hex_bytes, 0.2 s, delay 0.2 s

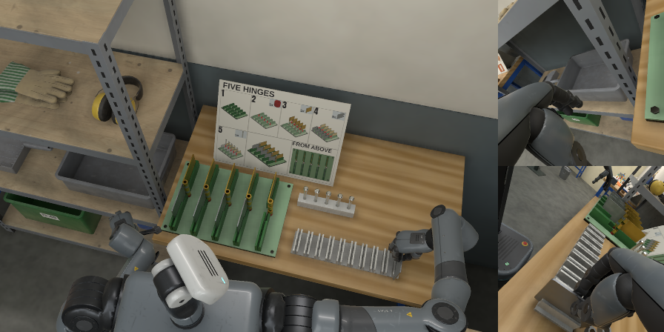R 405 1457 532, -1 100 0, -96 -1 26, 0, tips 17 40 123, 24 54 125, 6 54 125, -13 40 64. L -409 1481 626, 0 100 0, 48 0 -88, 96, tips 17 13 122, 29 -106 123, 6 -107 125, -18 -107 121. Base. Camera 1537, -3 86 50, 100 3 0

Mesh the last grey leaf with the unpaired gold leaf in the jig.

80181C753800800800FFF8008008008008008008008008008008007F1800800800800800800000800800800800800800800800800800800800800800800
